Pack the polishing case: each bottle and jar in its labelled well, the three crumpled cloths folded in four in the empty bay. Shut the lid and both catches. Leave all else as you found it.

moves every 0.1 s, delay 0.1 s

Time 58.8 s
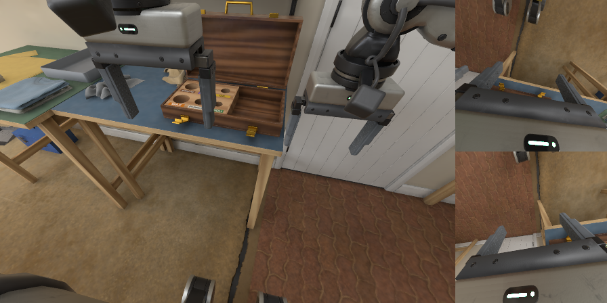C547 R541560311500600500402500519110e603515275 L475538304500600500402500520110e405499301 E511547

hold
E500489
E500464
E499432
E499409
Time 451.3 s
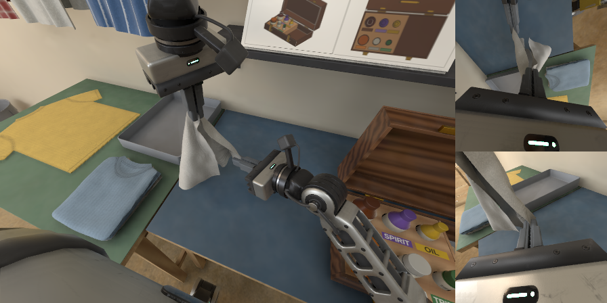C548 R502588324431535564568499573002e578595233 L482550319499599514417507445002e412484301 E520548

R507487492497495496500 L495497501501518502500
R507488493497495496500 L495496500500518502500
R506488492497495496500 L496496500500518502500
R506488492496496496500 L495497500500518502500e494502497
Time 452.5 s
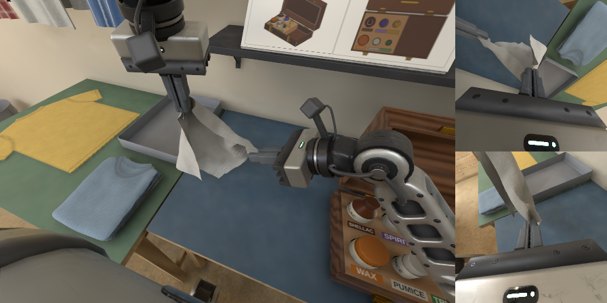C548 R510574316429553546554499584002e590584245 L476546320502599516401500511002e404490301 E520548

hold
hold
hold
hold
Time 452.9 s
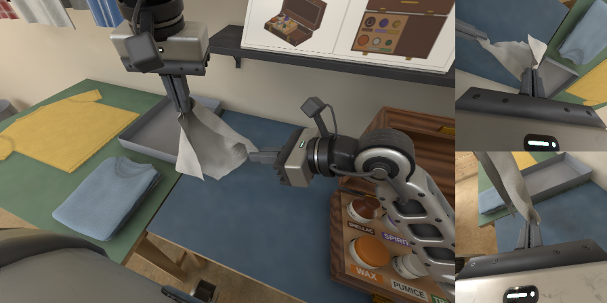C548 R510574315429553546554499584002e590583245 L476546320502599516401500512002e404490301 E520548

hold
hold
hold
hold
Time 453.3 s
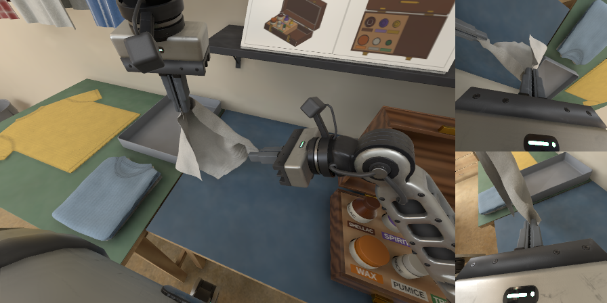C548 R510574315429553546554499584002e590583245 L476546320502599516401500512002e404490301 E520548

hold
hold
hold
hold
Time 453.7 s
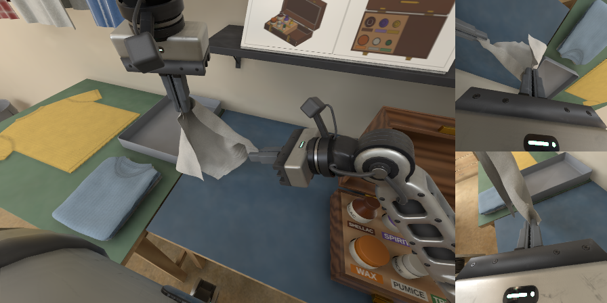C548 R510574315429553546554499584002e590583245 L476546320502599516401500512002e404490301 E520548

hold
R500499499499500499500 L500500500500502500500
R500497498499499498500 L499501500500505500500
R501495496498498497500 L498502499500510501500
R501493495497498495500 L498502499500514502500
R502491495496498494500 L497502499499517502500
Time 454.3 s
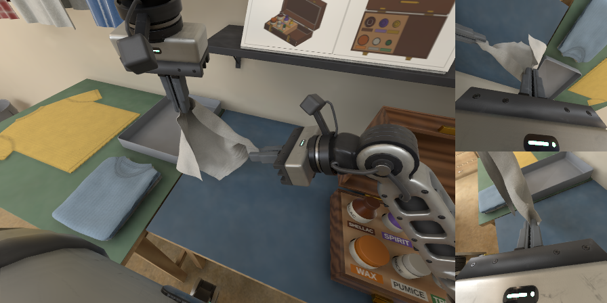C548 R510572315430556544553500585002e591582247 L476546320502599515402499520002e403491301 E520548

R502491495496498494500 L497502499499518502500e496503499
R501491495496498494500 L497502499499517502500
R501491494497498494500 L497502499500517502500
R502491494497498494500 L497503499500518502500
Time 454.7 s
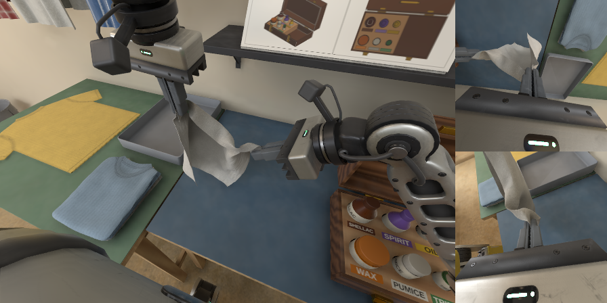C548 R511569312434564539551500586002e591577254 L475547319503599514410497544002e402493301 E520548

R502490494496498494500 L497503499499518502500
R502490495496498494500 L497502499499517502500
R502491495496497494500 L497502499499517502500
R502491494496497494500 L497502499500517502500
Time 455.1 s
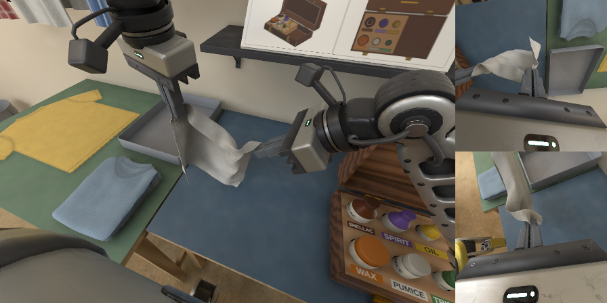C548 R512564310440572534548500587002e591571260 L473548319504599512426495567002e400496301 E520548

R502491494496498493500 L497503500500517502500
R501493494496498492500 L497503499499518501500e496504498
R501496495496498491500 L497504499499518500500
R501497494496498490500e500478514 L498504499499517499500
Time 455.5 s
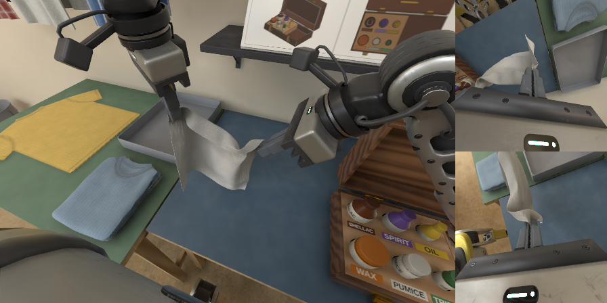C548 R513561307447580527545500589002e590564266 L472549318504599510446494584002e399498301 E520548

R500497494495498490500e503471513 L498504498499517499500
R501498495495498490500e503469512 L498505498499518499500
R501498495495497490500e501470512 L498505499499518499500
R501498494495497489500e498470512 L498505499499517499500
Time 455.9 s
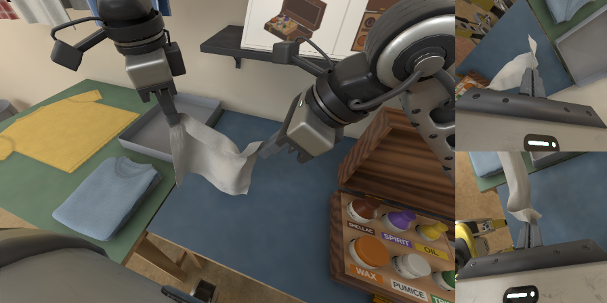C548 R513560305459589520543499590002e591553272 L471552318508599507470496595002e396501301 E520548

R500498494495498489500e497469511 L497504498499517498500
R500498494495498490500e497469509 L497504498499518498500
R501497494495498490500e495470508 L498505498499518499500
R502497494496498489500e494469507 L498505498499517499500
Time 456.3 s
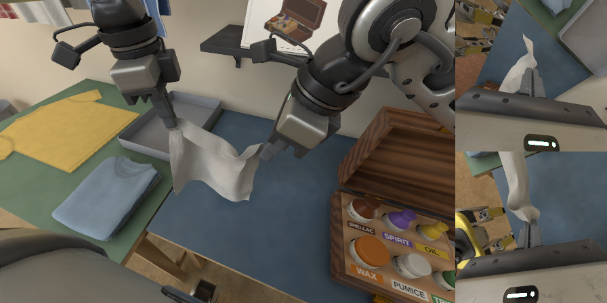C548 R513559302473596512540500592002e590539277 L470553317511599503497497600002e394505300 E520548

R501497495496498489500e492470507 L498504498499517499500
R500497495495497490500e492472505 L497504498499517499500
R501497495495498491500e491475504 L497504499499515499500
R501498496497499493500e494480502 L498503499499511499500
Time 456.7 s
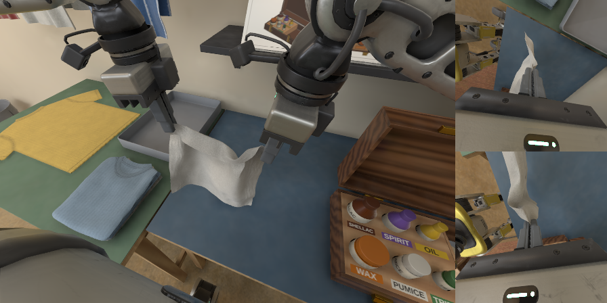C548 R514558300489599505536500593002e586526280 L469555316513599498523499597002e392507300 E520548

R500499498498499496500e495485501 L499502499499507499500
R500499499499499498500 L500501499500504500500
hold
hold
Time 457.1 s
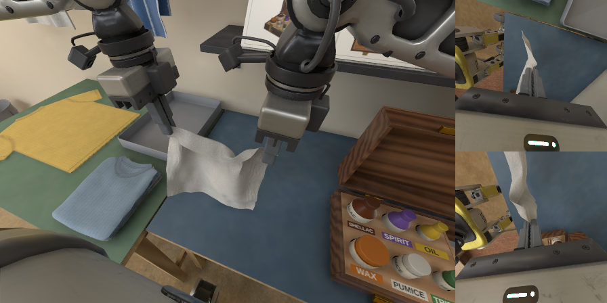C548 R514557299497600501535500594002e584519280 L468557316513599496534500594002e392509299 E520548

hold
hold
hold
hold
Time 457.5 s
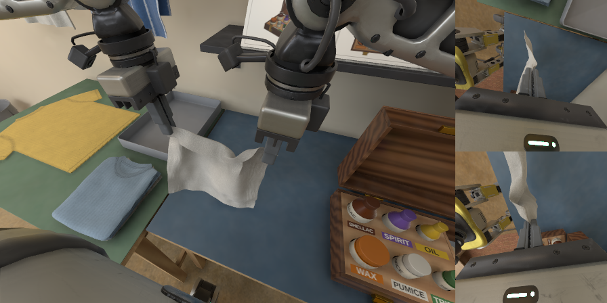C548 R514557299497600501535500594002e584519280 L468556316513599496535499594002e392508300 E520548

hold
hold
hold
R501501499 L500502500
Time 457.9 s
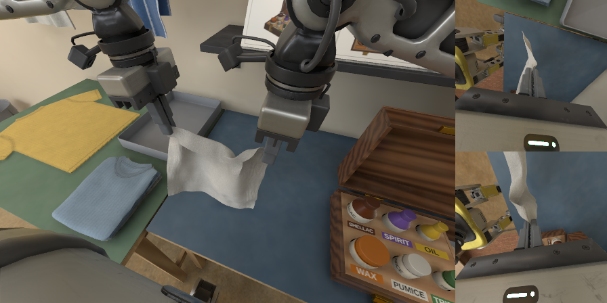C548 R514557299497600501535500594002e584519280 L468556316513599496535499594002e392508300 E520548

R501502498e503496498 L500505499
R502503497e505491496 L499508498500500502500
R503503496e507491495 L498511498
R504503496e507497496 L499513498501500502500
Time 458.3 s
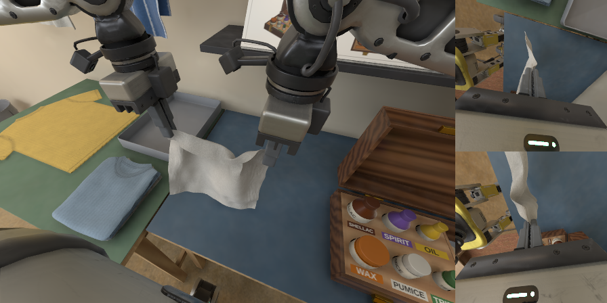C548 R515558298497600501535500594002e585518280 L468558315512599496535500594002e392509300 E520548

R504503496 L499514498501500503500
R504504495 L498514497501501503500
R504504496 L498513497500501502500
R503502497 L499509498500500501500
